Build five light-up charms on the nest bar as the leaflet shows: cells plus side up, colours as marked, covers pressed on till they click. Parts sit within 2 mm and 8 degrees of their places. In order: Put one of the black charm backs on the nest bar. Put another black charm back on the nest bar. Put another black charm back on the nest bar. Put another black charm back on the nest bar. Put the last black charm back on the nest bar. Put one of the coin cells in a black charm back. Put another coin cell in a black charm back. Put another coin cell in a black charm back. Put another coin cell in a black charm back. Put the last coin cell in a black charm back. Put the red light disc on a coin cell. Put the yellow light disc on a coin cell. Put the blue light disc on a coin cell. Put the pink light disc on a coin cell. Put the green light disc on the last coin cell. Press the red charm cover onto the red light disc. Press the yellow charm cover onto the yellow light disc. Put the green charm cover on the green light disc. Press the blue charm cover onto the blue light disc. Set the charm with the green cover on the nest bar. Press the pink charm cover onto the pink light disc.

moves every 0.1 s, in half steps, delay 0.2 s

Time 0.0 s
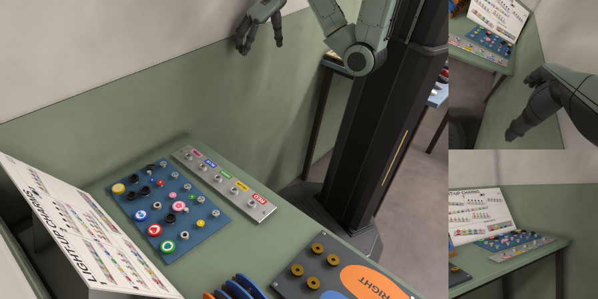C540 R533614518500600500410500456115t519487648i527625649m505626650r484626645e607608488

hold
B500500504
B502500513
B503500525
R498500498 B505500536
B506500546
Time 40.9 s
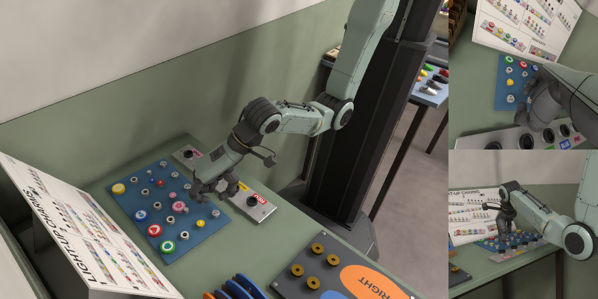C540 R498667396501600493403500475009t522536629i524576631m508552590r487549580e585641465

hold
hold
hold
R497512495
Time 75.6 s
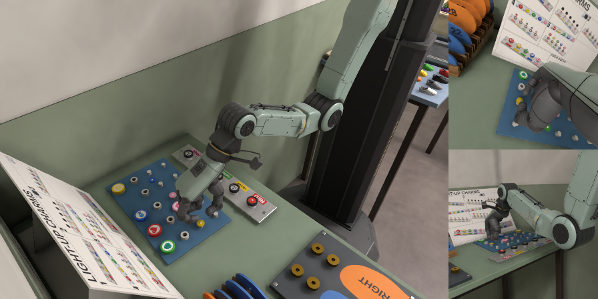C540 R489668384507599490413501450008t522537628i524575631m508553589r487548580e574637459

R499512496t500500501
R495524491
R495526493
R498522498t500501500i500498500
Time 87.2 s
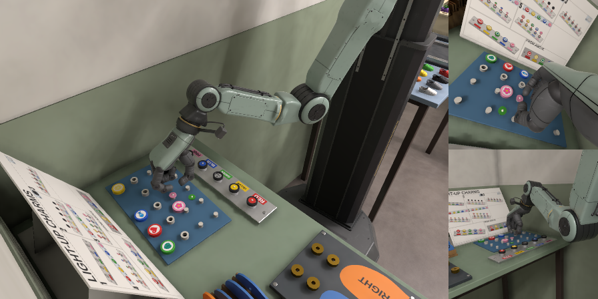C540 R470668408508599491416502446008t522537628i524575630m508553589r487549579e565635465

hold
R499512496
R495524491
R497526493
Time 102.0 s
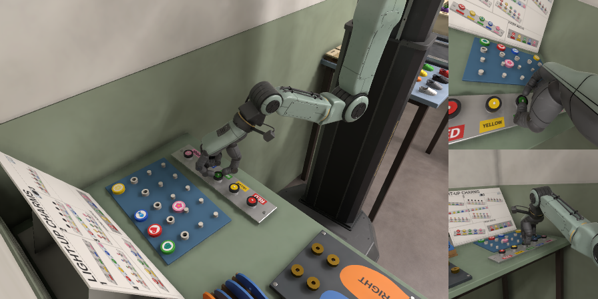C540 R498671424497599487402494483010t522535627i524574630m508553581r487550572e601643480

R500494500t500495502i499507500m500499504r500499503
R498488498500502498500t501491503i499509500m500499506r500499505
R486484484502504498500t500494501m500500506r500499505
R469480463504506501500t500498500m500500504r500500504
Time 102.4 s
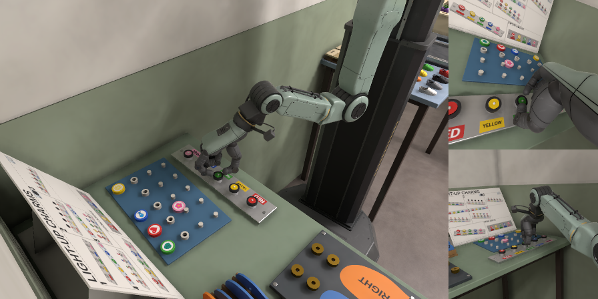C540 R499670424497599487402495483015t522532629i523579630m508552584r487549574e601643480

R454486443504508499500t500501499
R441494429506510499500m500500501
R434498422506510499500r500500501
R435500418506510499500
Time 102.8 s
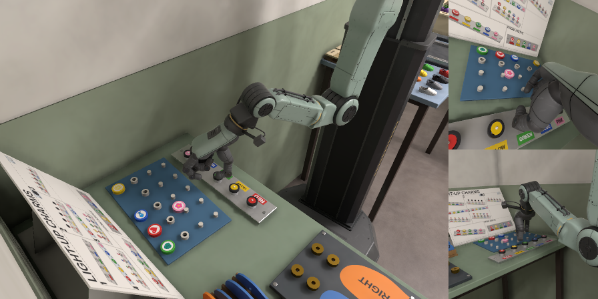C540 R491667414497599490401496488021t522528629i523584630m508552589r487549579e591643474

R435498420506512499500
R435498420506512501500
R434502422506510501500
R438504424504510501500
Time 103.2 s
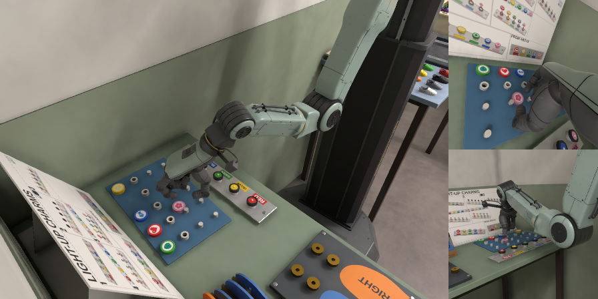C540 R476667397498600496400498497020t522529629i523584630m508552589r487548580e573637458

R448510438504510501500
R460514452504506501500
R478512473
hold
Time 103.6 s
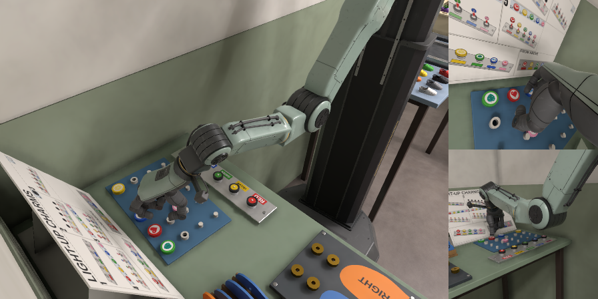C540 R463668382499600500400499504020t522529629i523584630m508552589r487548580e559626443

R500502502498502502500
R500500502
hold
hold
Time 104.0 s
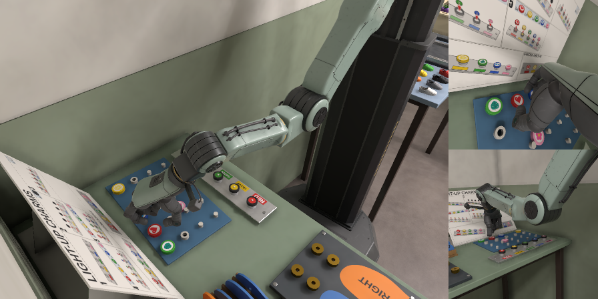C540 R462669380499600500400499506020t522529629i523584630m508552589r487548580e556623439

hold
R496512497
R493522495
R492524497
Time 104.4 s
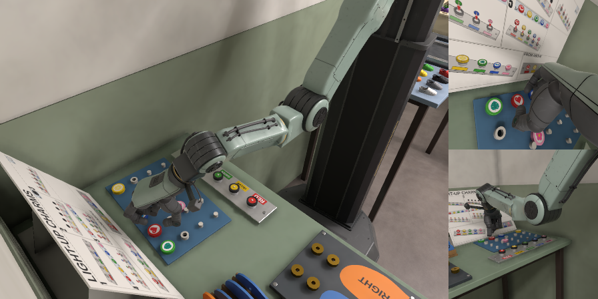C540 R461670380499600500400499506020t522529629i523584630m508552589r487548580e556623440

R496522499t500502500i500498500
R500516500t500505500i500495500
R502508500
Ri501495500
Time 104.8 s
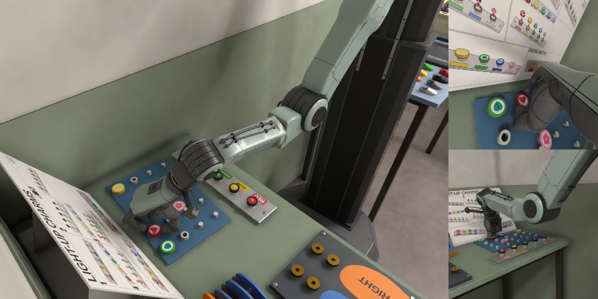C540 R460675379499600500400499506019t522530629i523583630m508552589r487548580e555622439

Rt500499499i500499499
Rt500500499i500498499m500500497r500500497
R500502500m500500496r500500496
Rt500502500i500498500
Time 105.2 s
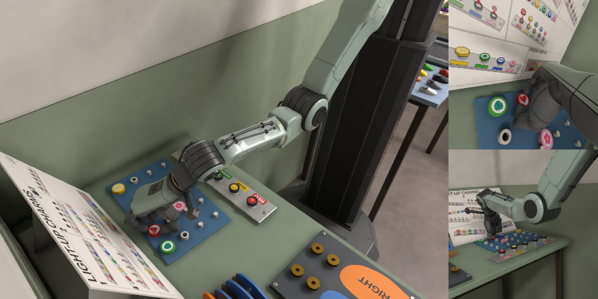C540 R460675379499600500400499506016t522531629i523580630m508552589r487548580e556622439

Rm500500497r500500497
Rm500500497r500501497
R500498500
R500496500
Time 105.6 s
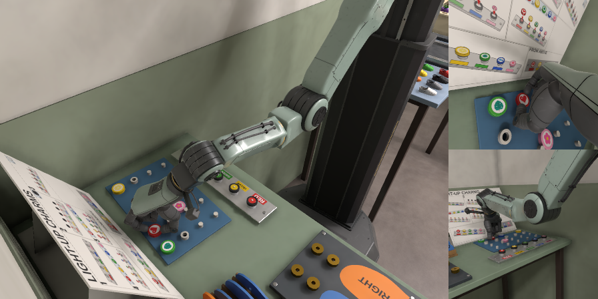C540 R460675379499600500400499506016t522532629i523580630m508553584r487549575e556622439

R500492500t500502499i500497499
R502484500
R510468503500498500500
R525456510
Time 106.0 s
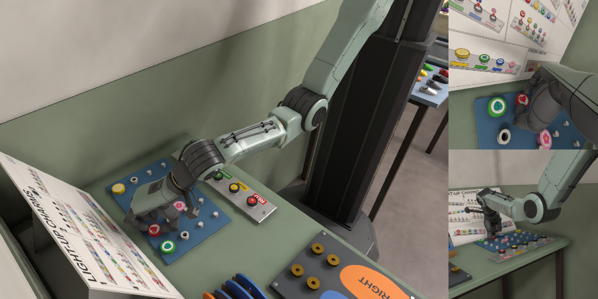C540 R460674379499600500400499505015t522532629i523579631m508553583r487549573e556622439

R554464520
R581480528500498500500
R594492534
R596498536502498500500
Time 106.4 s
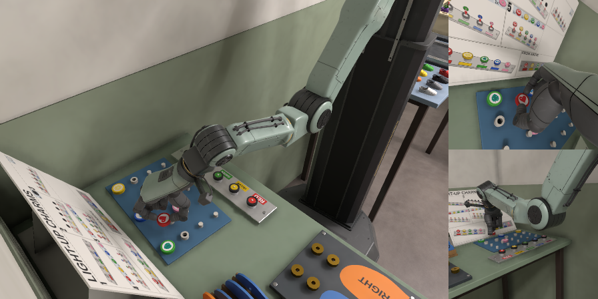C540 R469666382498600500400498504015t522532629i523579631m508553583r487549573e560626442

R598502534502498498500
R598502534
R598502534500498498500
R598502534
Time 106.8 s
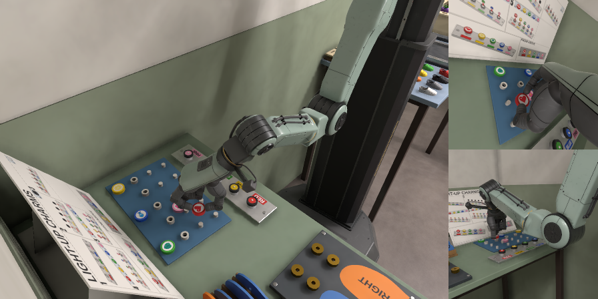C540 R490665390497600500400497503015t522532629i523579631m508553583r487549573e575636452

R596502534502498498500
R592502533
R579502527
R558502520501498496500
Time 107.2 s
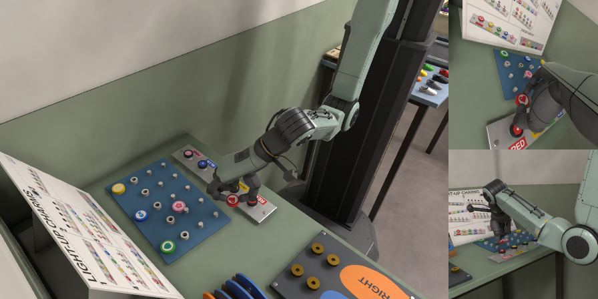C540 R511665397497600500400497501015t522532629i523579631m508553583r487549573e589641464

R531502510
R510502503
hold
hold
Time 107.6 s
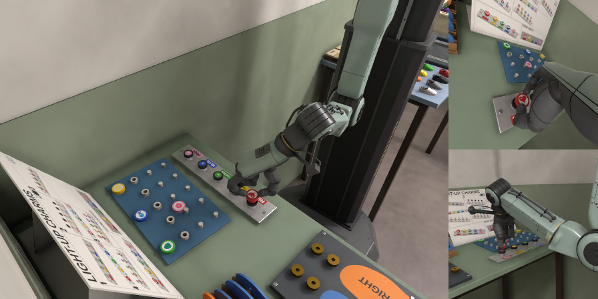C540 R522666401498600500400498500015t522532629i523579631m508553583r487549573e596643472

hold
hold
hold
R500500498
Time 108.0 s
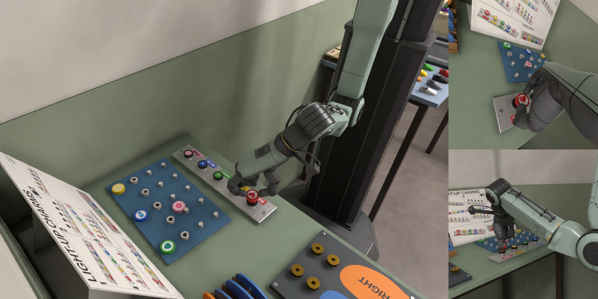C540 R522666401499600500400499500015t522532629i523579631m508553583r487549573e596643472

hold
hold
hold
R500508500492500501500t501503499i501496498m500500499r500500499
R500518500486500502500i501495498m500501497r500501498
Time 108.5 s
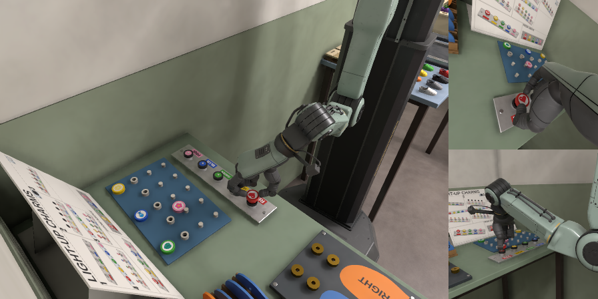C540 R522666401499600500400499500015t522532629i523579631m508553583r487549573e596643471

R502518502488500502500r500501497
R500514502m500500497
R500514500500500500500m500500498
R500514500r500500499
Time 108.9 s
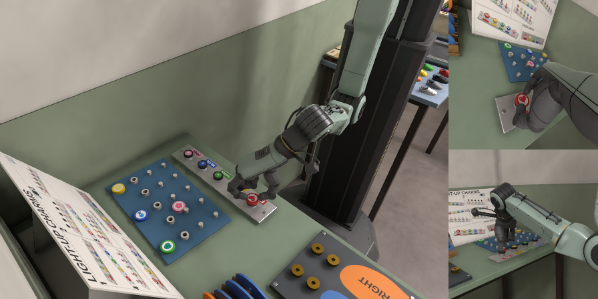C540 R522669401497600492400497500016t523532629i523579630m508553580r487550571e599643476

R500516500
R500520500
R500520500
R500520500
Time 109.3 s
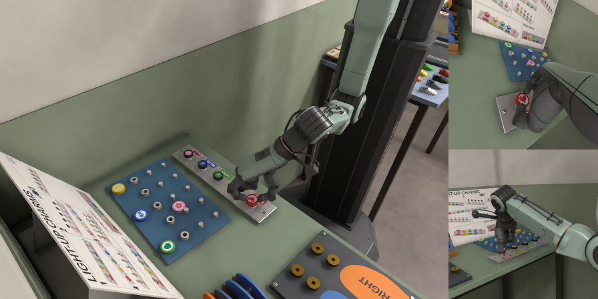C540 R522670400497600492400497500016t523532628i523580630m508553578r487550570e599643476

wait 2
R500508500t499502500i500497500
R500500500t500500501i500499500
R500500500t500499500i500501500
R500496500t500500499i500500499
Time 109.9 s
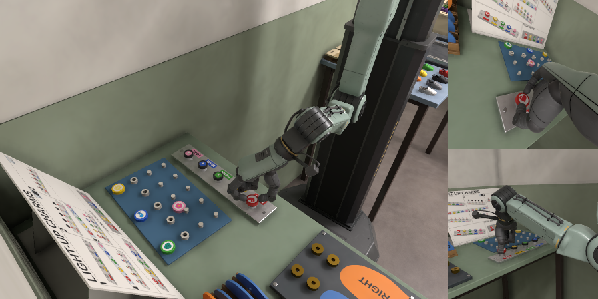C540 R522670401497600492400497500016t523532628i523580630m508553578r487550570e599643476

R500482500
R496468501t500499500i500501500m500500502r500499502
R475468503502498500500t500497501i500503501m500499506r500499505
R451478505504496501500m500500507r500499507
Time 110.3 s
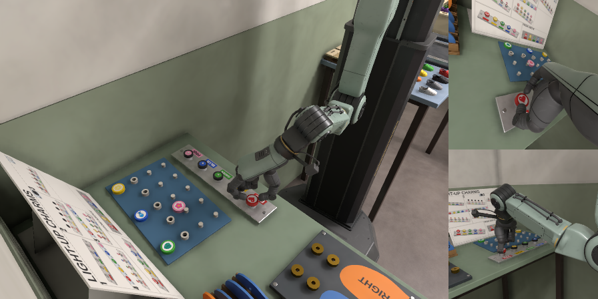C540 R522668401498600493400498500016t523532628i523580629m508553578r487550570e599643476

R424488509506494501500t499499500i499502501m500500507r500499506
R405496515506492501500m500500505r500499505
R395498515506492501500
R393498515506492501500m500500502
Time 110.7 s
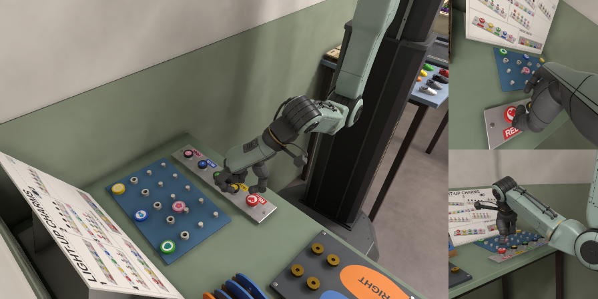C540 R512663402497600495400497497020t523529629i523583630m508553586r487549577e594642470

R395500515508492503500
R395500515508492503500
R395500515506492503500
R395498515506492503500
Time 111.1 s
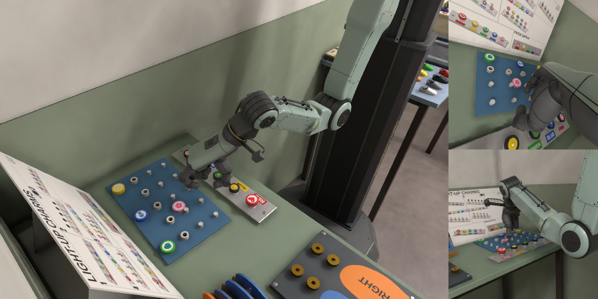C540 R489663406498600500400498491020t522529628i523583630m508553589r487548579e581640463

R397500516508494503500
R397500516508494503500
R397500514506492503500
R395500513506492503500
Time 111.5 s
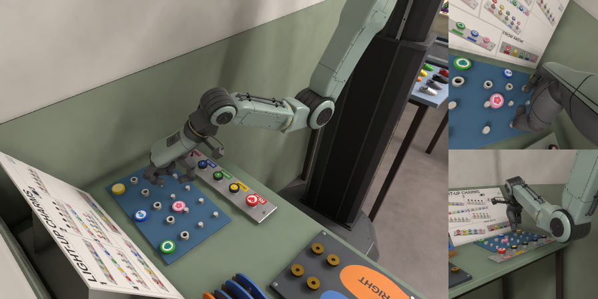C540 R465663409498600506401499485020t522529628i523583630m508553589r487548579e565634458

R395506513506492503500
R403514512505492505500
R424526509505494505500
R451532507504494503500
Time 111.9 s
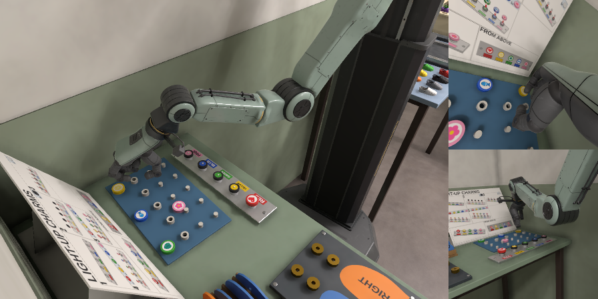C540 R442664413497599510402499479020t522529628i523583630m508553589r487548579e548624455

R477522503
R494508501
hold
hold
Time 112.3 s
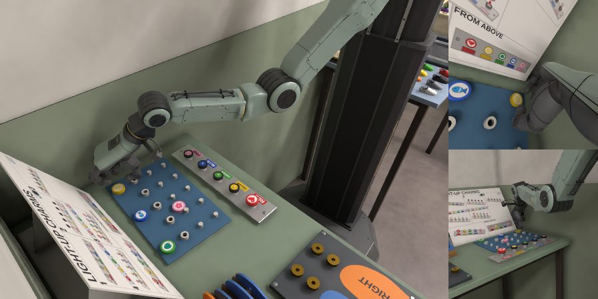C540 R430669415496599513403500475020t522529628i523583630m508553589r487548579e539617453

R500500498
hold
R500500498
R500500498
hold
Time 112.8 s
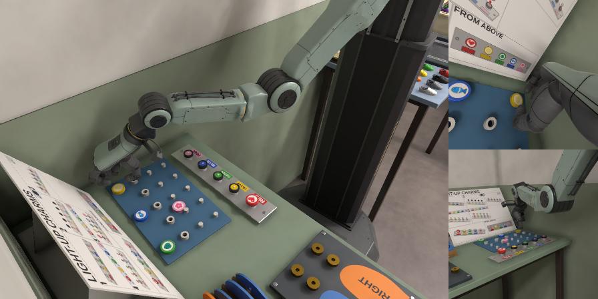C540 R430669415495599513403499475020t522529628i523583630m508553589r487548579e539617454

hold
R497512495
R493522491
R495526493
R496522497t500502500i500498500
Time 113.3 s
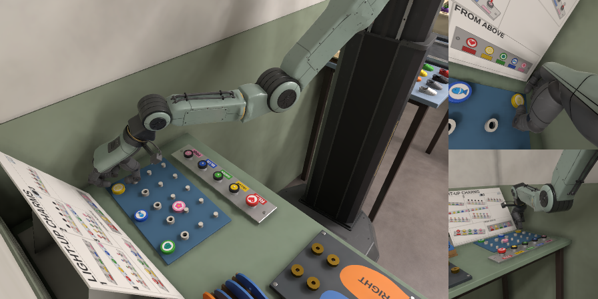C540 R429671414495599513403499475020t522529628i523583630m508553589r487548579e539617453

R500514500t500505500i501495500
R500506500
Ri501495500
Rt500500499i500498499
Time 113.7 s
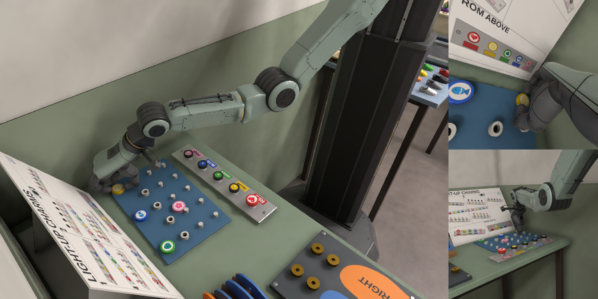C540 R428675413495599513403499475016t522532629i523580631m508553589r487548579e538616452

Rm500500497r500501497
Rm500500496r500500496
hold
Rm500500496r500501497
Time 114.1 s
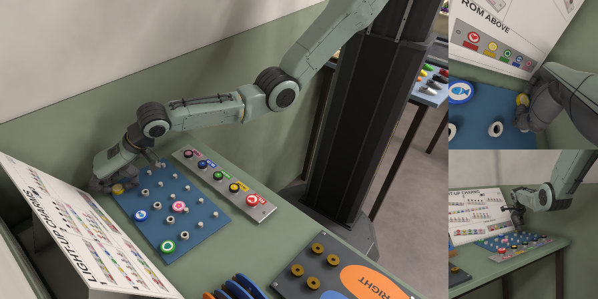C540 R428675413495599513403498475016t522531628i523580630m508553588r487549578e538616452

hold
R502500500
R502496500
R500490500
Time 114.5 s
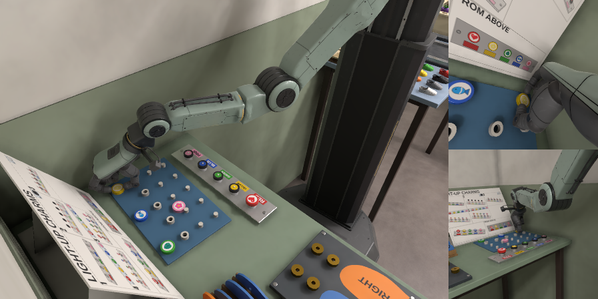C540 R429675413495599513403499475016t522531628i523580630m508553583r487550574e538616452

R502482500
R512466500
R528454500
R555462498
